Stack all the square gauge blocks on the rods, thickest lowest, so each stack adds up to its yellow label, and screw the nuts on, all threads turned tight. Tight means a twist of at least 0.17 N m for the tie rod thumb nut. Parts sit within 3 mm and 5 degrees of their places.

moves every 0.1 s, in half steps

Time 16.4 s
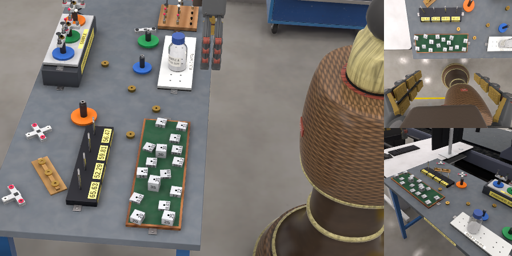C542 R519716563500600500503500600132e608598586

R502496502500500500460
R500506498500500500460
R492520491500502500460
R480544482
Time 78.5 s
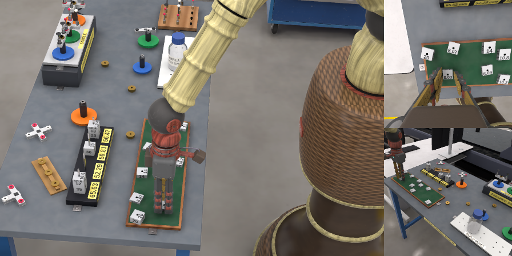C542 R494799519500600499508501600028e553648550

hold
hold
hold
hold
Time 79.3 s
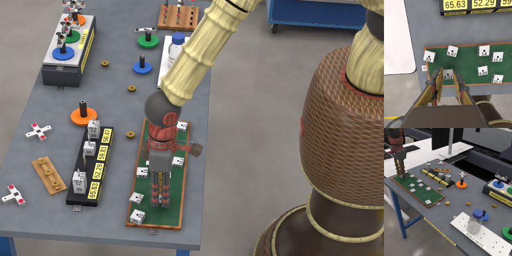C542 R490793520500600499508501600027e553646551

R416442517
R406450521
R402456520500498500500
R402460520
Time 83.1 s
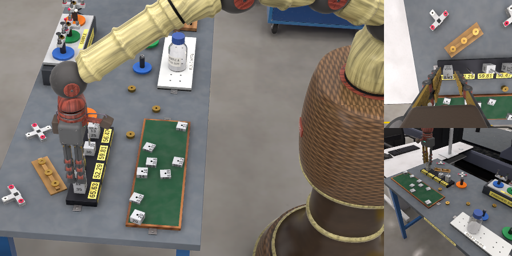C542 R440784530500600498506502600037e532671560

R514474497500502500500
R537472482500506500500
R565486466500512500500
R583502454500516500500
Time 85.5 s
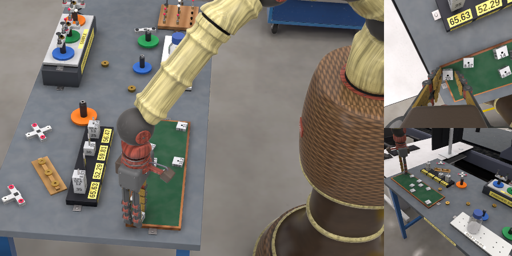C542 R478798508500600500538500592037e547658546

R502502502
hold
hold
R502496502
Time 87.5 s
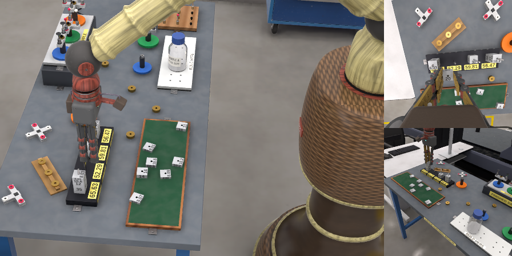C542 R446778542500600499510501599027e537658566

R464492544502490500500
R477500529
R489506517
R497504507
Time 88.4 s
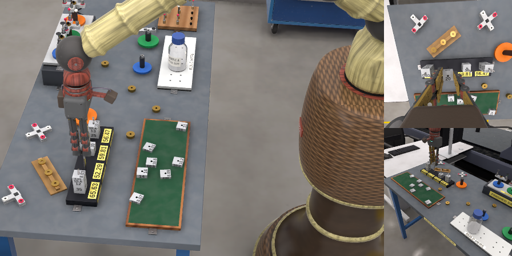C542 R441779547500600500507500600027e534663569

R502500500498500502500
R504506499
R504508501
R505506503
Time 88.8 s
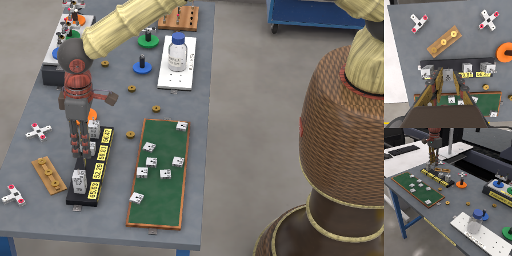C542 R441781547499600499507501600027e534663569

R502502502
hold
hold
hold
hold
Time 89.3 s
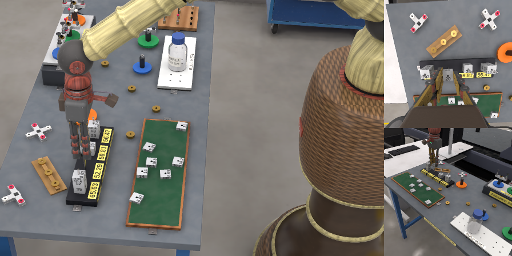C542 R441782547499600499507501600027e533664569

R502512502
R502530502500500498500
R505544503
R503542504
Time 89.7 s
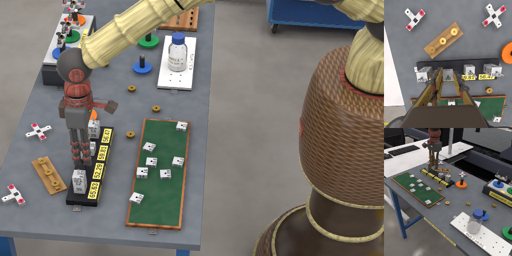C542 R441788547500600499507501600027e532668568

R502542502
R502538502500500502510
R502526502
R504510501
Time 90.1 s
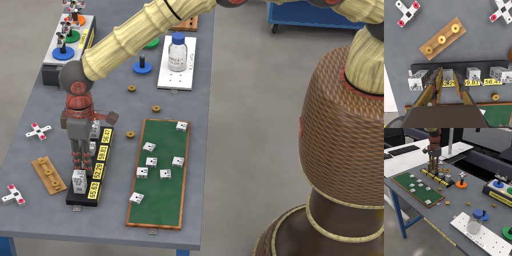C542 R441796547500600500507500600027e530673568

R502498502
hold
hold
hold
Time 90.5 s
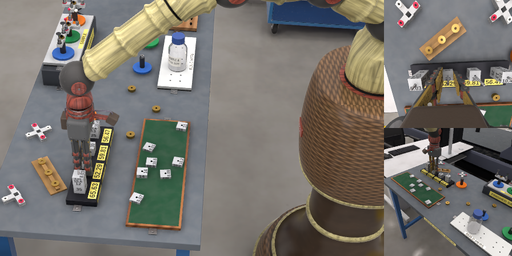C542 R441796547499600500507501600028e530673568

hold
hold
hold
hold
R502478502
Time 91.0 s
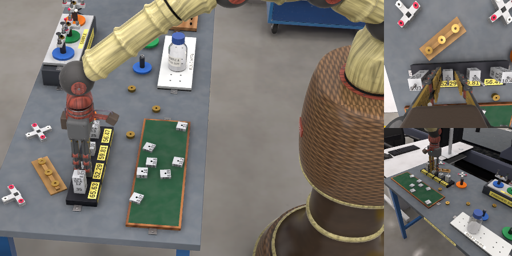C542 R441796547499600500507501600037e530673568

R504458501498504500500
R513428502498526500500
R527412503500552500500
R555422501500578500500
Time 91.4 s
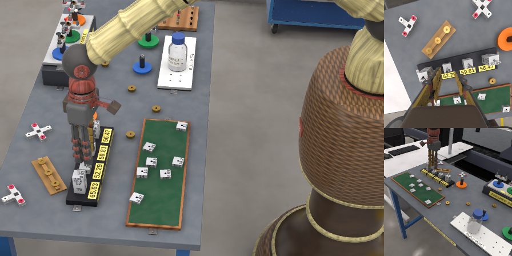C542 R445782547499600499530501595037e534663569

R584454501500594498500
R604492501500602498500
R604512501500602498500
R604528501500600498500
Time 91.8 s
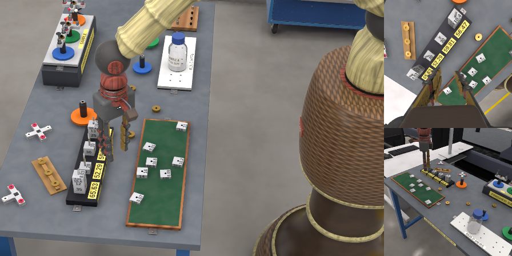C542 R465782547499600499585501553037e544648568

R594534501500598498500
R574540503500584498500
R552542504500568498500
R529536502500540498500
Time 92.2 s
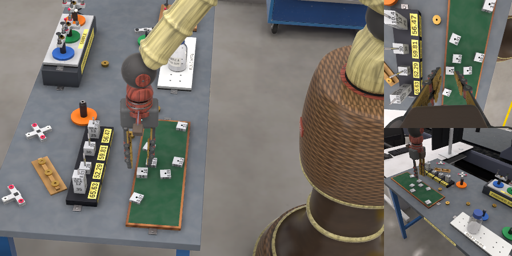C542 R478790547499600500600501501037e548645567

R515526501500518498500
R504512501
Re487504497
R502494502
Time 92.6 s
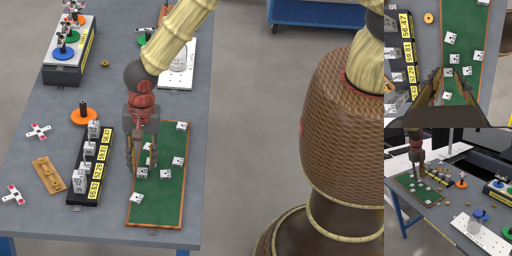C542 R479793547500600500600500497037e547647567

hold
hold
R502506500
R502516500
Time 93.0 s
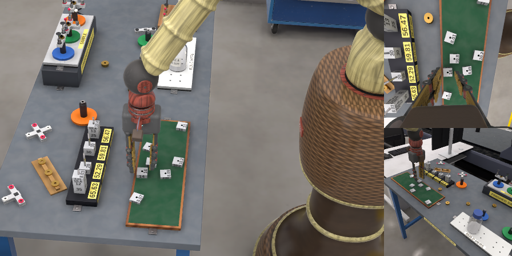C542 R479794547500600500600500497037e547647567

R502522502
R500518502498500502481
R500512502
R502506502
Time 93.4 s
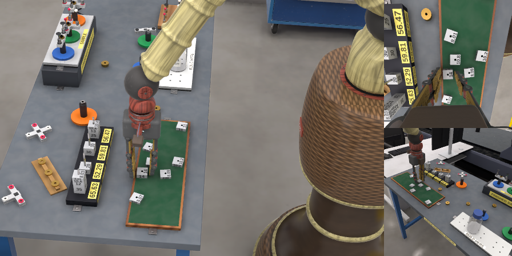C542 R479798547499600499600501497037e545650566

hold
hold
hold
hold
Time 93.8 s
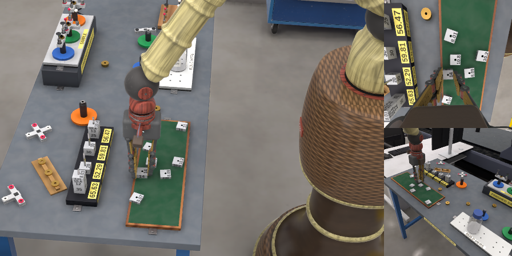C542 R479799547499600499600501497027e545650566

hold
hold
R500480502
R492462502
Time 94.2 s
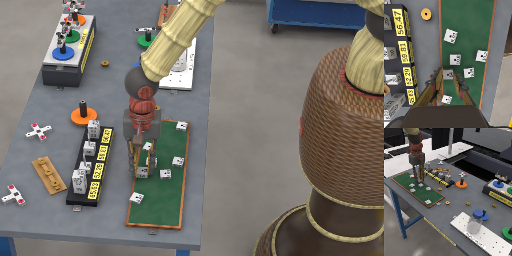C542 R479797547499600499600501497027e545649566

R464440501
R435432503500502500500
R411434502
R398444502502504500500
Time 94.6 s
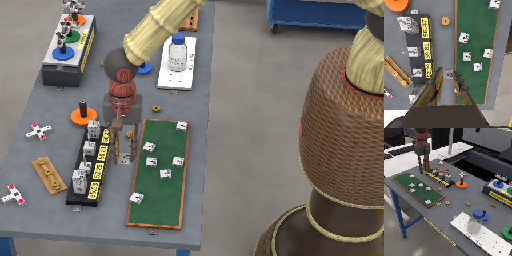C542 R465785547500600499600500496027e544648568

R398454502
R404460501500504502500
R421470502
R437480503
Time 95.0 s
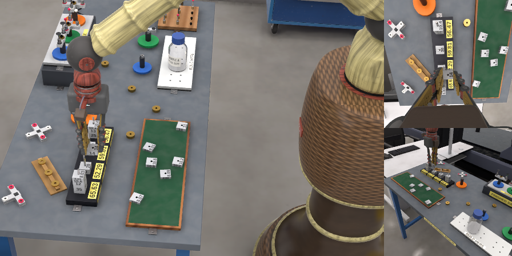C542 R446778547500600500600500494027e537657569

R462494504
R478504502
hold
hold
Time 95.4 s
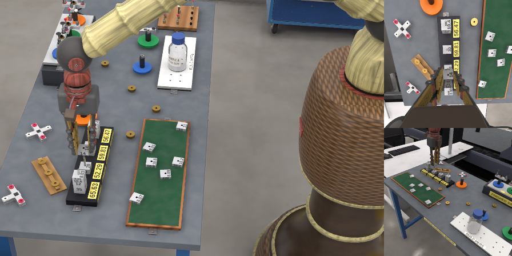C542 R442779547500600500600500494027e534662569

hold
R502496502500502500500
hold
hold
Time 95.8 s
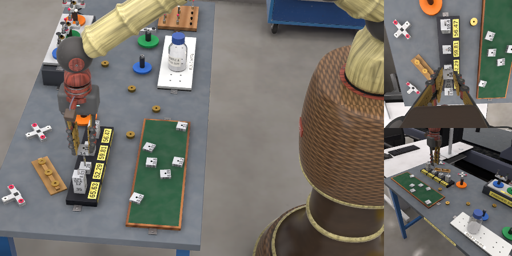C542 R442779547500600500600500493027e534663569

R500498500
R502502500
R502508502
R502508502
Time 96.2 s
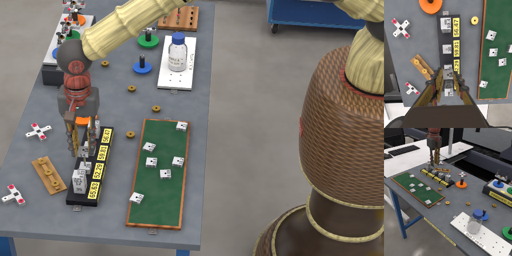C542 R441781547500600500600500493027e533664568

hold
R502498502
hold
hold
R502514502
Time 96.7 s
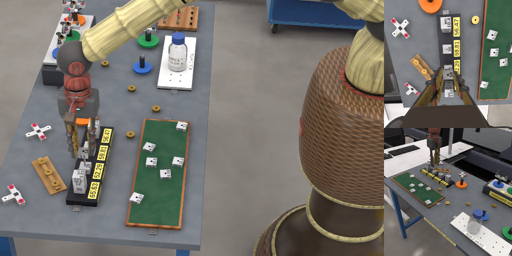C542 R441782547500600500600500493027e533664568

R502532502
R503546504
R503542504498500500510
R502526502
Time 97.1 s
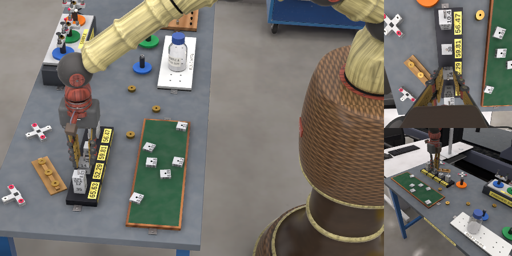C542 R441791547500600499600500493027e531669568

R502510502
hold
hold
hold
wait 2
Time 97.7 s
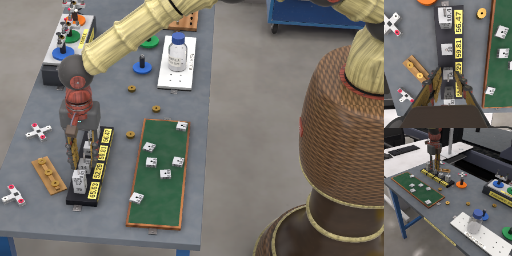C542 R441792547500600499600500493037e531670568

R504480501
R507462503500498500500
R517436505500486500500
R537426509500472500500
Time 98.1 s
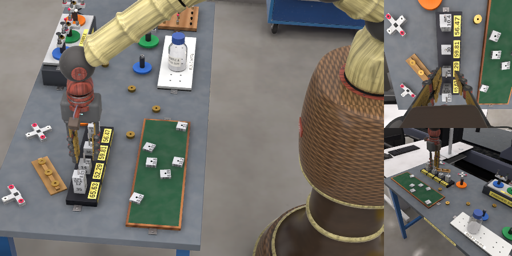C542 R443784547500600499600500500037e533665569

R564436513500452500500
R591464518500438500500
R609494523500432500500
R609508523500430500500
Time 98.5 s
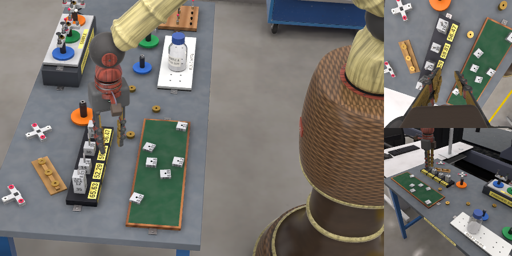C542 R461778551498600499591502541037e543648571

R609518523502430498500
R606524521502430498500
R606526521502430498500
R606526521500432498500
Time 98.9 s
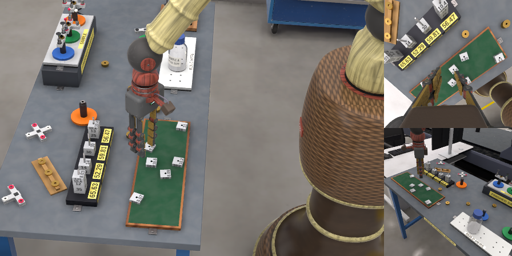C542 R483784555499600499561501579037e552639572

R600528520500436498500
R588528519500442500500
R571528516502450500500
R553526512502462498500
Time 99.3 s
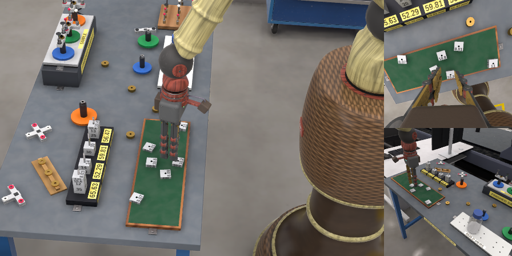C542 R499791558499600499526501596037e557635573

R532522508500478498500
R517516505
R509508502
hold
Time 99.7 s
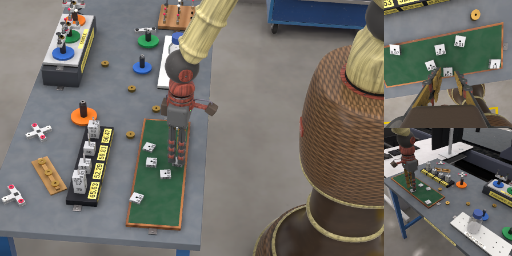C542 R502794558500600499520501598037e557636573

R502496502
hold
hold
R500506502
R500516502
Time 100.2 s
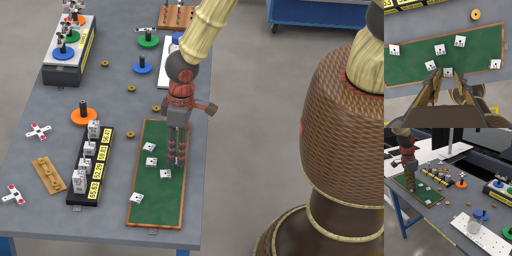C542 R502795559500600499521501598037e556637573

R500522502500498500500
R500520502500498500481
R502512502
R502506502
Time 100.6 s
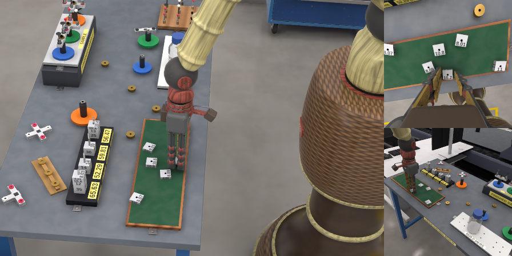C542 R502799559500600499520501598037e554640572

hold
hold
hold
hold
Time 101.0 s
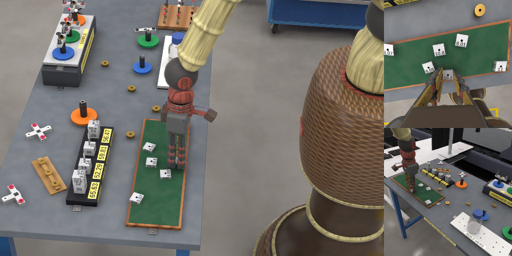C542 R502800559500600499520501598027e554640572

hold
hold
R498480500
R492464500
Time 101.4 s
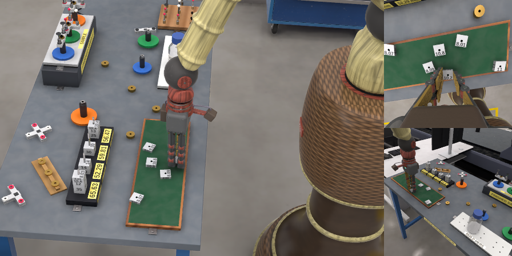C542 R502798558500600499520501598027e554640572

R462450494
R432448489500498500500
R405452483500494500500
R394458481500492500500
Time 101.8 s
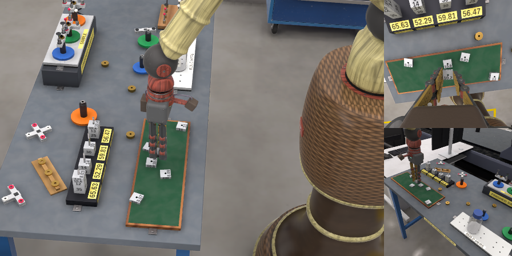C542 R487788556500600499517501599027e553638572

R392464481500492502500
R392464481500492502500
R392466481498492502500
R392468481498494502500
